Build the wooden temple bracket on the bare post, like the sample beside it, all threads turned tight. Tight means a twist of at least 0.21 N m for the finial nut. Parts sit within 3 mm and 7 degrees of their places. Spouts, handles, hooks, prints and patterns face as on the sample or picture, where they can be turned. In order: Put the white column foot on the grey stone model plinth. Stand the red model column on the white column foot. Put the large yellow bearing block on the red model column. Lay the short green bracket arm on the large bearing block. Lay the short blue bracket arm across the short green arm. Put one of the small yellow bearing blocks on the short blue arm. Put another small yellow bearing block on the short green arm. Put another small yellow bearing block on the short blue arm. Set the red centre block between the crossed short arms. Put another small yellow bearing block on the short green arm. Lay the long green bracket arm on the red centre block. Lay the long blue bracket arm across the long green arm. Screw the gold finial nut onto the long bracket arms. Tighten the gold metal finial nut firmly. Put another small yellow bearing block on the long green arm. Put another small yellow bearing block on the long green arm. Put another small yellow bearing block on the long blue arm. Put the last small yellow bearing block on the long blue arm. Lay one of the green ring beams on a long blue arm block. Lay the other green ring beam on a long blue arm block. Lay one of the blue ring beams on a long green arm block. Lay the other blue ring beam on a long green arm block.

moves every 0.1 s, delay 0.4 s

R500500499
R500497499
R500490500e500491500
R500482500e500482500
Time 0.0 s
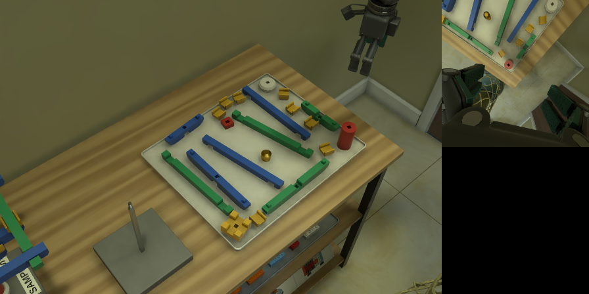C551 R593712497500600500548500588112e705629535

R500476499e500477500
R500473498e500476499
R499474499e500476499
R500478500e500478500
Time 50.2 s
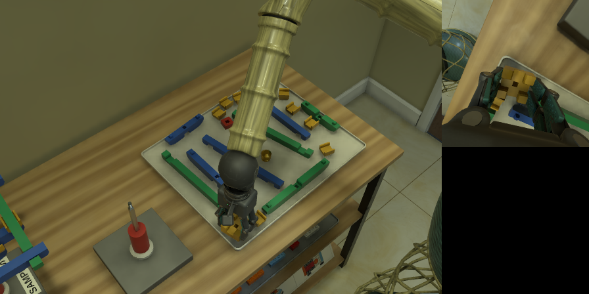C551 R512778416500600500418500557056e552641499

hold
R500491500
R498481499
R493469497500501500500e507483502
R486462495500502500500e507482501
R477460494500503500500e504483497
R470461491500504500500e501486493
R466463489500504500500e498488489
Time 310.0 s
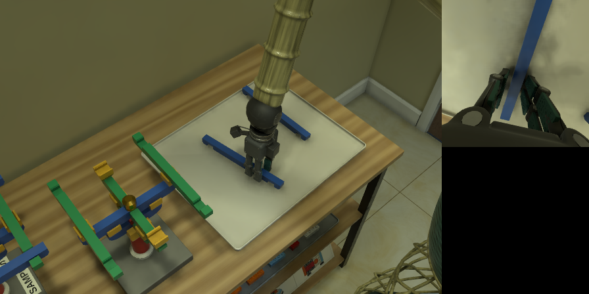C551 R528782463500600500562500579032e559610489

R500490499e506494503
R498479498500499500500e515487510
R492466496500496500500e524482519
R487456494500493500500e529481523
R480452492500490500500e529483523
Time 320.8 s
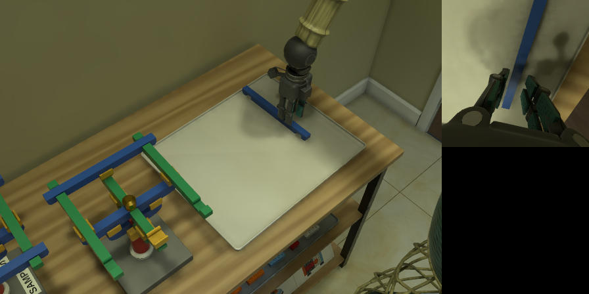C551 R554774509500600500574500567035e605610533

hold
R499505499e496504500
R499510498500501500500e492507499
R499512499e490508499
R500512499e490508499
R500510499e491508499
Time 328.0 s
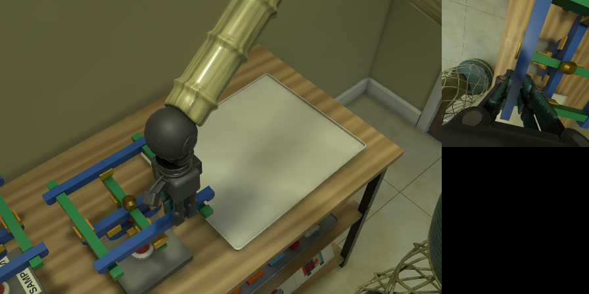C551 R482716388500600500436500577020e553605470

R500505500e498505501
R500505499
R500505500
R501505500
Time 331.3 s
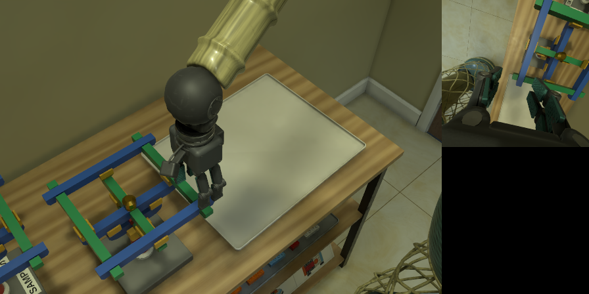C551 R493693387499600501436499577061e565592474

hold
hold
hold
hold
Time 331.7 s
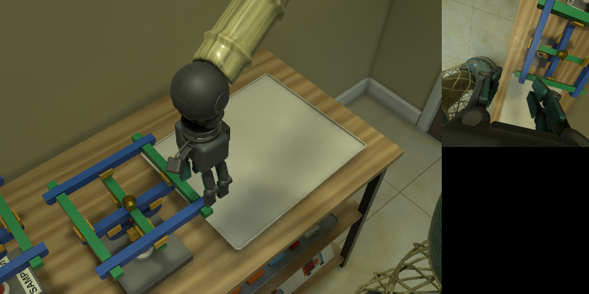C551 R495691387500600501436499577061e566590475

hold
hold
hold
hold
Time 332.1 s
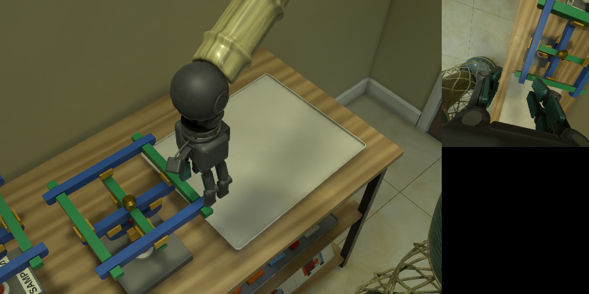C551 R495691387500600501436500577061e566591475

hold
hold
hold
hold
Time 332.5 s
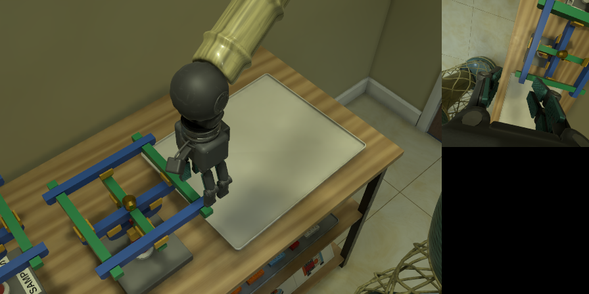C551 R495691387500600501436500577061e566591475

done
